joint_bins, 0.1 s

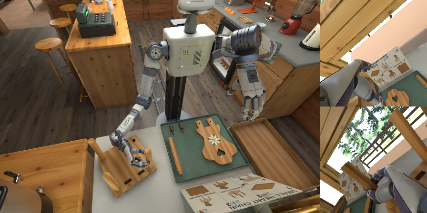R joints 18 17 35 68 89 -75 -1, 592 -376 135, 28 96 -8, 96 -28 3, 23, tips 22 31 124, 23 69 125, 6 68 124, -10 43 56, -22 42 51. L joints 108 6 -70 68 66 -98 57, 623 -29 502, 0 0 -100, -100 0 0, 96, tips 15 12 123, 21 -106 124, 4 -106 125, -13 -107 122, -28 -104 102. Torso joints 719. Base. Camera 913 -380 916, -64 14 -76, 22 97 -1

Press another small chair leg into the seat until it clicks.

128 128 128 130 128 128 130 22 128 128 128 128 128 128 128 128 128 128 128 128 128 128 128 128 128 128 129 128 128 128 255 128 128 128 128 128 128 128 128 128 128 128 128 128 128 128 128 128 128 128
